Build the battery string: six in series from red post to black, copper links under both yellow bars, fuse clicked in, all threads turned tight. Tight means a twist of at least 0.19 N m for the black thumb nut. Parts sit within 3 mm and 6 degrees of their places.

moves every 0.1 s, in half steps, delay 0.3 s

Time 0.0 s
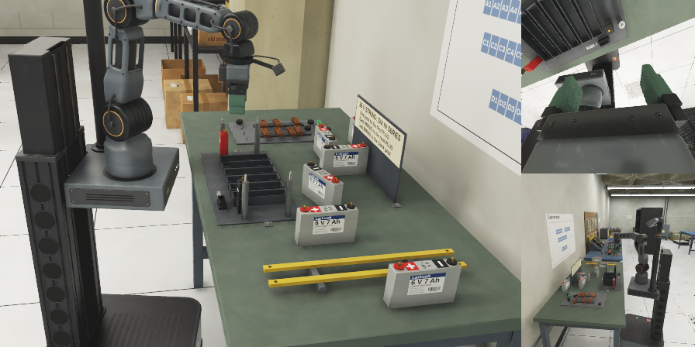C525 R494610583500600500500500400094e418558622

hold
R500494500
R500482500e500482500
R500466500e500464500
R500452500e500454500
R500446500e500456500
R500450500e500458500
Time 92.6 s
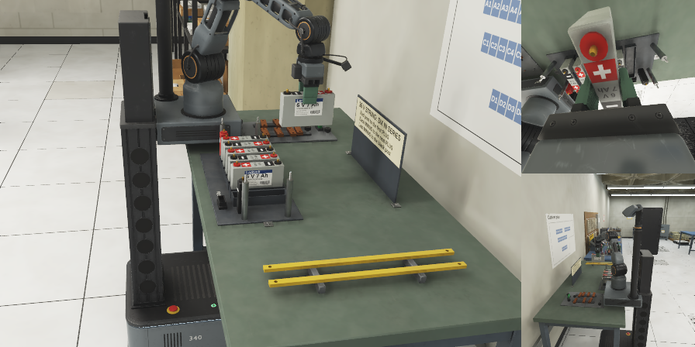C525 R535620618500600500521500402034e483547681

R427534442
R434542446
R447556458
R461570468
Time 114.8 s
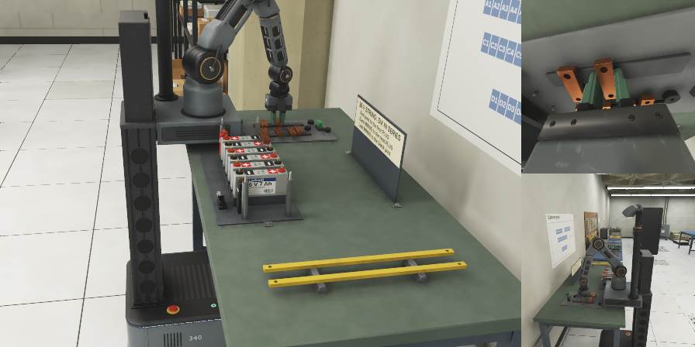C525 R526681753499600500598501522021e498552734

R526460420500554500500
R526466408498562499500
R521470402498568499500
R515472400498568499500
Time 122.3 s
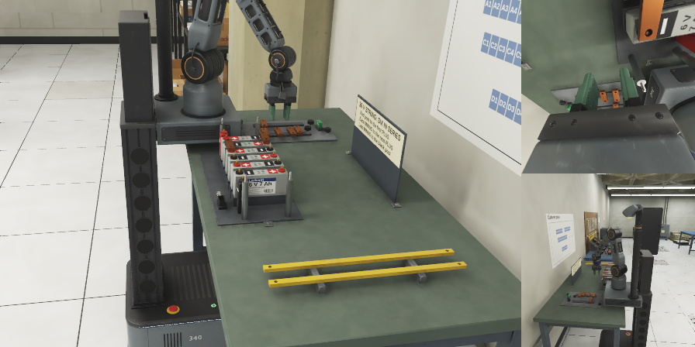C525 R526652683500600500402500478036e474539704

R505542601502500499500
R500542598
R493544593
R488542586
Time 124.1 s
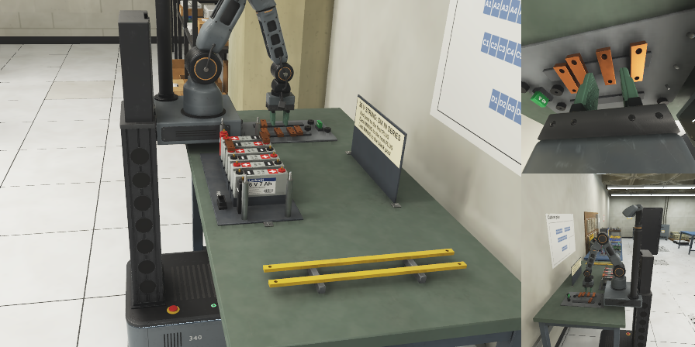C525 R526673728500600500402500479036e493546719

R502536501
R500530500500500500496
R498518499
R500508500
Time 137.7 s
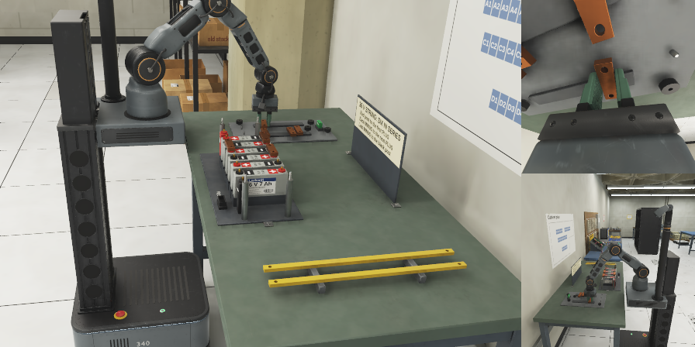C525 R512682750500600500400500491021e465565726

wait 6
R499500502
hold
hold
hold
R500496500
R499492498
R496478491
R493466479
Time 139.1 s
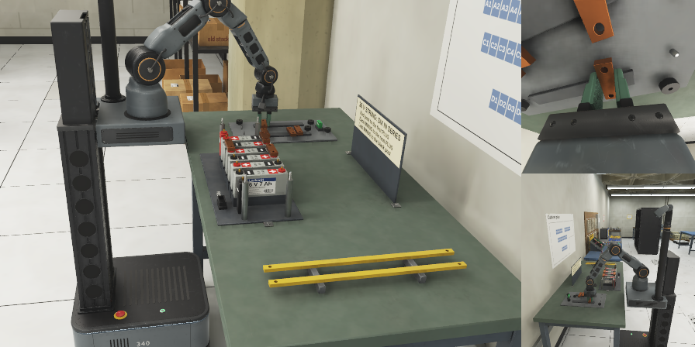C525 R512682750500600500400500491021e465565726

R486454463
R478450444500498500500
R470452427500496500500
R467458416500496500500
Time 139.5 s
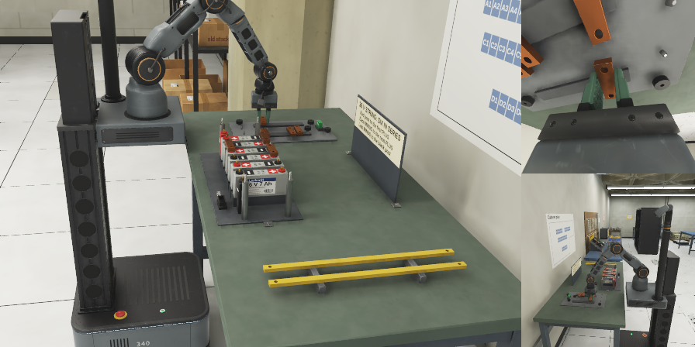C525 R511676746500600500400500491021e462560722

R467462412500496500500
R465462411
R465464411498496501500
R465464409498496501500
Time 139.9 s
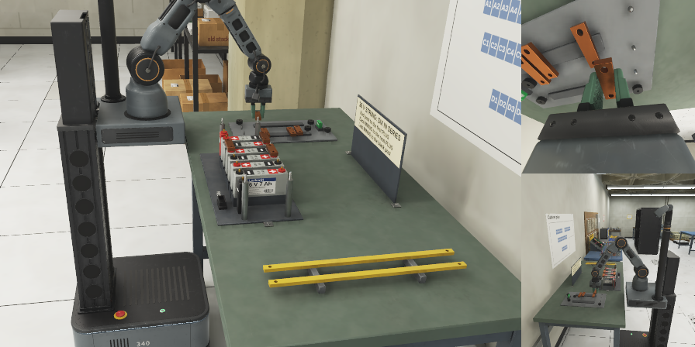C525 R504666729501600501401501488021e453551712

R465464409500496500500
R465464409500496500500
R463462409498496501500
R465462409498496501500
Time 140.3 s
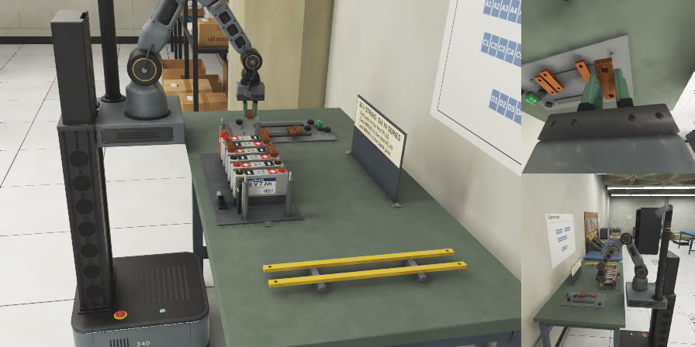C525 R497658707501600501401501486021e443544703

R465464411500496500500
R465468409500496500500
R465474409498496501500
R467484410498496501500
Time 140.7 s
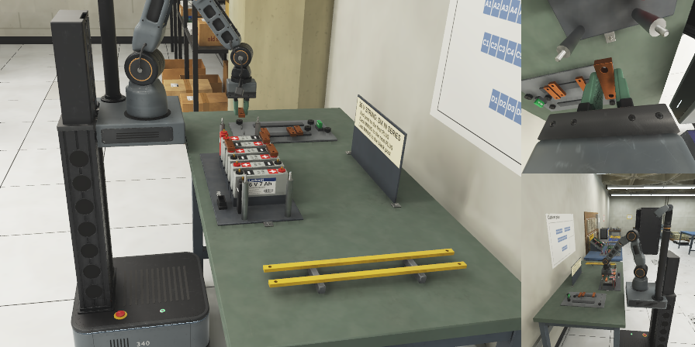C525 R490651691501600501401501483021e431540697

R469502419
R474520430500496500500
R481530449
R487532465
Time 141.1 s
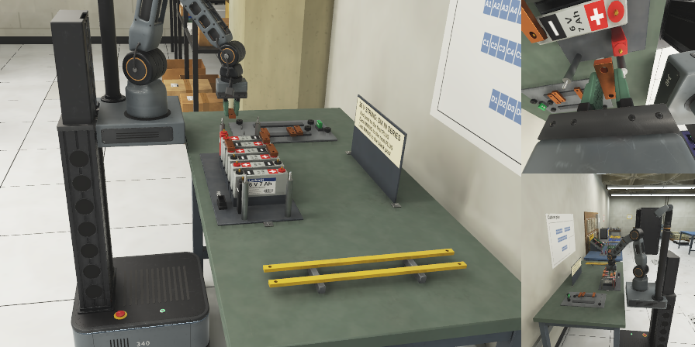C525 R483648672500600501402501481021e426539693

R493524481
R498512491
R501504498
hold
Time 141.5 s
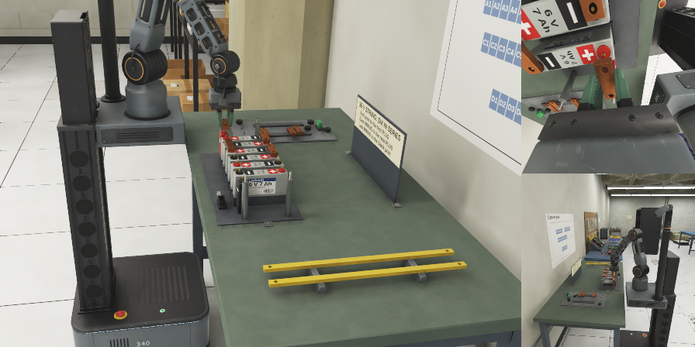C525 R480654664500600501402501479021e430540689

R500500500
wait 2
R502500501
R504502501500498500500
R503508503
R503512503
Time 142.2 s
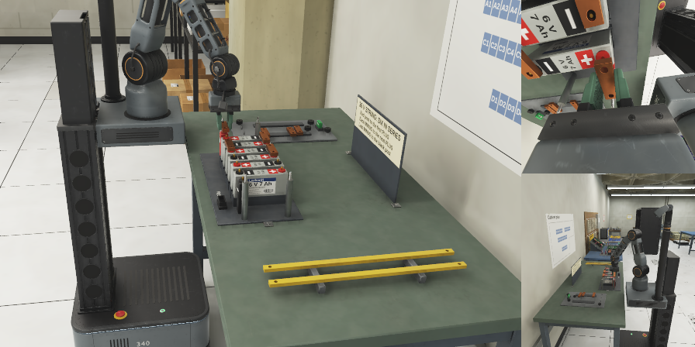C525 R481655664500600501402501479021e431541689

R501516502
R500516500
R500514500
R500512500
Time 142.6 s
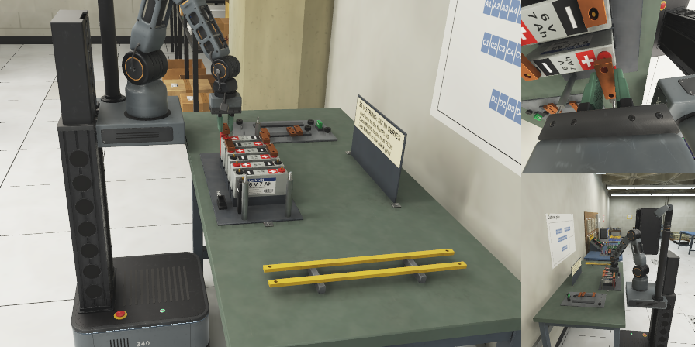C525 R481657664500600501402500478021e433541688

hold
R500502500
R500500500
hold
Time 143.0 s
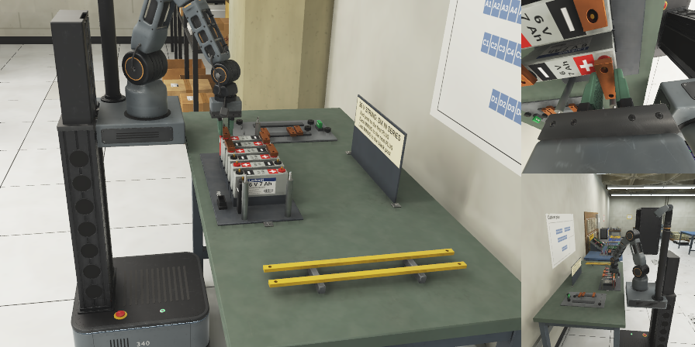C525 R481660664500600501402501479021e435542687

hold
R500500500500498500510
R500500500500498500509
hold
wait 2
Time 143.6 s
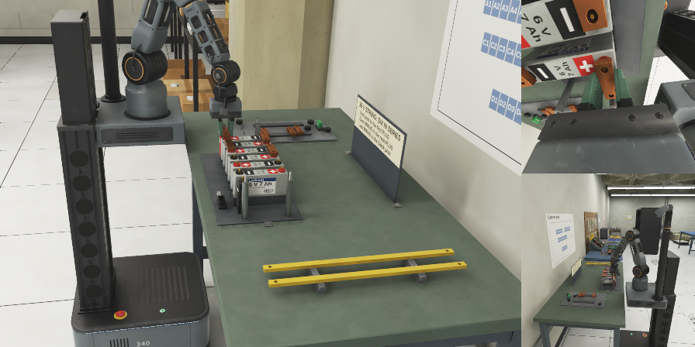C525 R481660664500600500403501478021e435542687

hold
R500498500
R500494500
R500482500500500500506
R501464502
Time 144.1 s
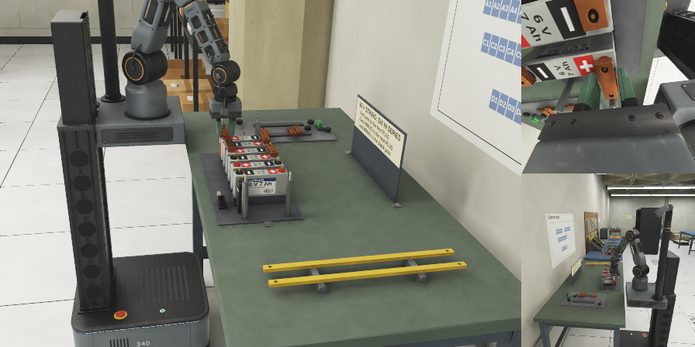C525 R481660664500600500403500478030e435542687

R506448514
R517438530
R528440547499502502500
R539454567
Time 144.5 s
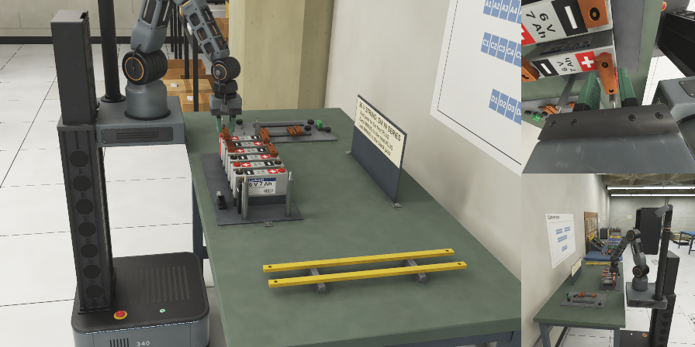C525 R482655665500600500403501478036e430540690

R546474581
R551490591
R551508593
R549524591
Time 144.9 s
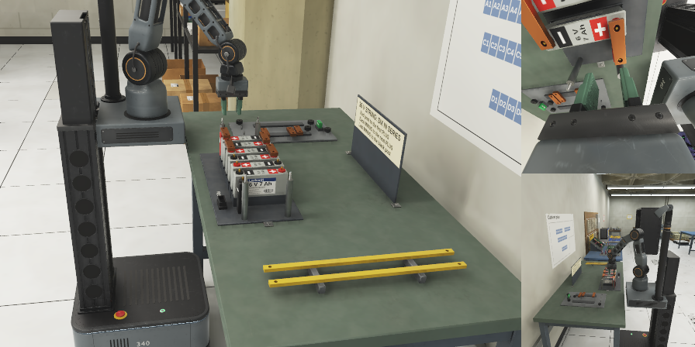C525 R488643676500600500402500479036e426539695

R549540586
R548556582
R544566579
R542570578
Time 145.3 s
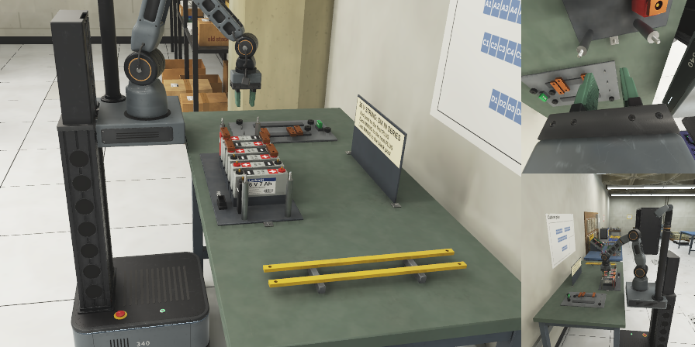C525 R499647698499600500402499479036e435541699

R543572576501502498500
R540572571
R535564560
R526552547
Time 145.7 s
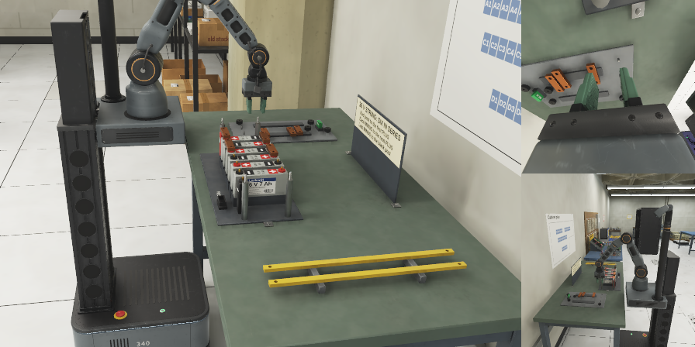C525 R507659713499600500402499479036e451549705

R519538530
R508522515
hold
R499502502
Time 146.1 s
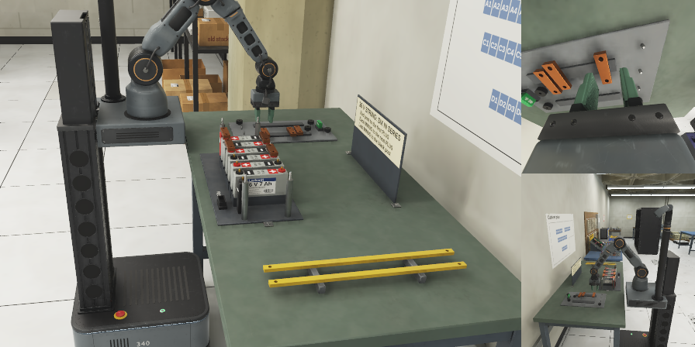C525 R513671725500600500402500479036e461556712

hold
hold
hold
R500504500
R501510502
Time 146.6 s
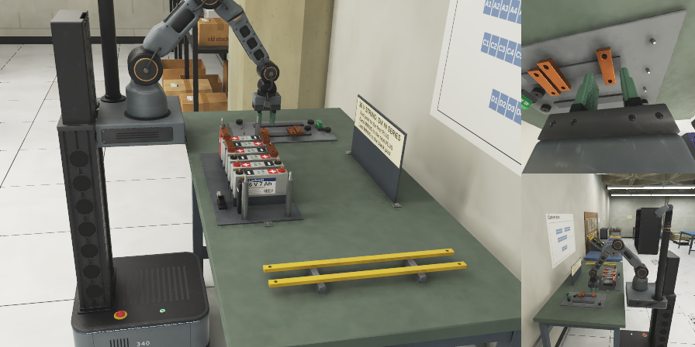C525 R514673726500600500402500479036e462557712

R501524502
R501536502
R502538501
R502532501500500500496
R500518500
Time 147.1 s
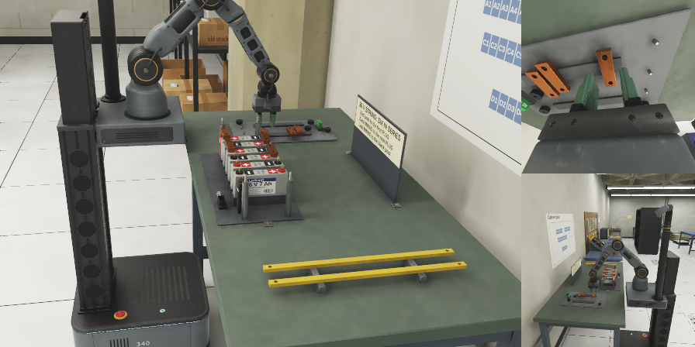C525 R514678727500600500402500479036e465560713

R500508500
hold
hold
R500500500500500500468
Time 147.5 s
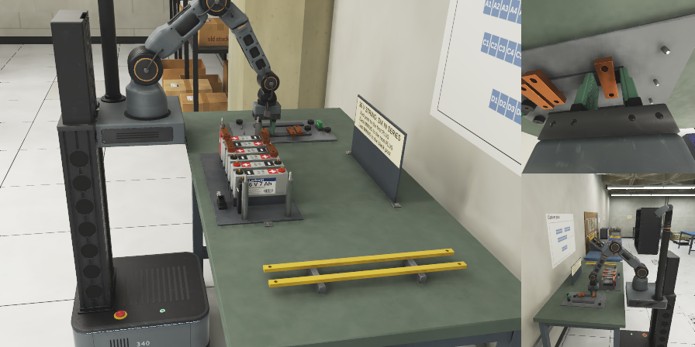C525 R514682727500600500402500479036e467563714

hold
hold
hold
hold
